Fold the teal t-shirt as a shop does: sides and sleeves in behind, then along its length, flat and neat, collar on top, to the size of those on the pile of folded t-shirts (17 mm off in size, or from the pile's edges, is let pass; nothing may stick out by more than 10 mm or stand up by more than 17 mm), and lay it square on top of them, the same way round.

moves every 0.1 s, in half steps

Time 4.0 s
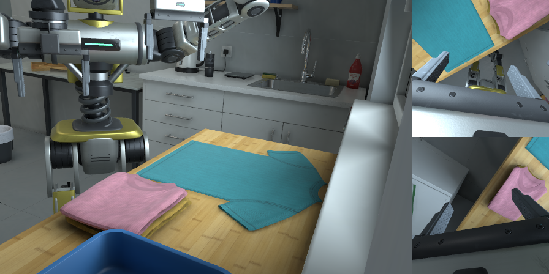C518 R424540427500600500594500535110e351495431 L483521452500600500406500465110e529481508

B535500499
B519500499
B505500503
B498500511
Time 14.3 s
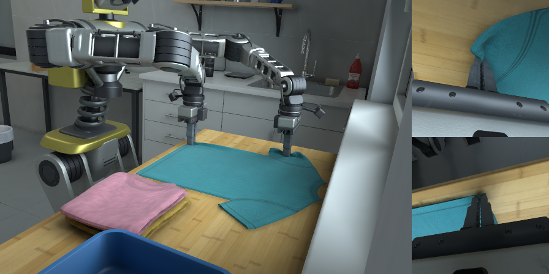C518 R493595522500600500542500591004e481516455 L568595507505600497458500409003e528519566

L498504499
hold
R501504498500500500490
hold
hold
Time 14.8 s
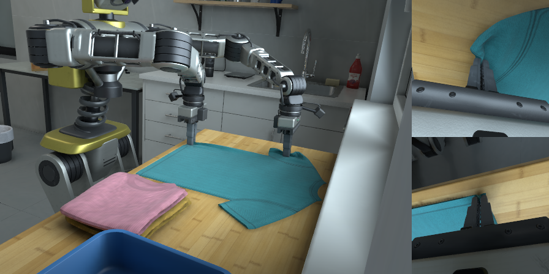C518 R493595522500600500542500591004e481516455 L568595507505600497458500409003e528519566

R501500498503500500500 L498494499501500498500
R500496497505500497500 L497484495503500497500
R498492496507500495500 L498474493504500495500
R498488496508500496500 L496468489504500495500
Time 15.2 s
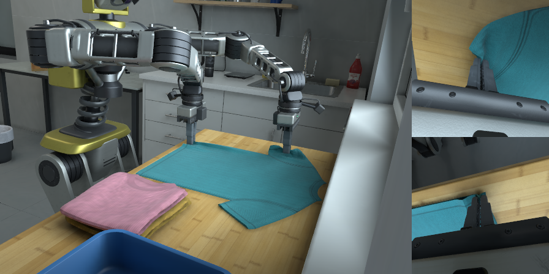C518 R492593521502600504542496591004e480515452 L567590505507600499458502409003e528517566

R498488496511500496500 L493468487505498494500
R498488496511500496500 L493466484503498493500
R497486495511500496500 L489466478503500493500
R496486492511500496500 L489466476505500494500
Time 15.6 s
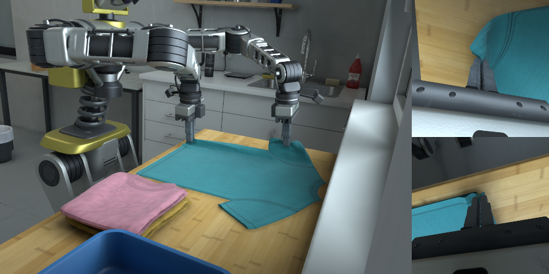C518 R492590520505599512542487590004e479514446 L565583501512599502459507409003e528512564

R496488489512500494500 L485468470505498494500
R494488488512500494500 L483468463503498493500
R494488488512500494500 L481472459505500491500
R494490485513500493500e483492461 L481474457506500492500
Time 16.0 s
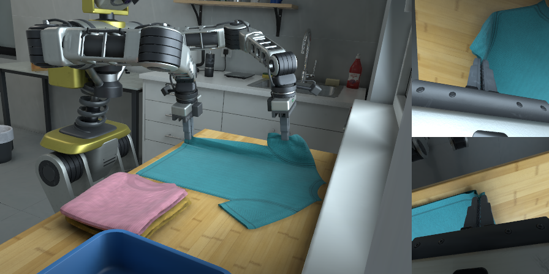C518 R491588517510597521541476588004e476514438 L561576493518598506460513409003e527508557

R493492484513500493500 L478480454506498492500e488482452
R493492484513500493500 L476484450505498491500
R493494484515500494500 L474488449505498491500
R491498482514500496500 L474496449505498491500
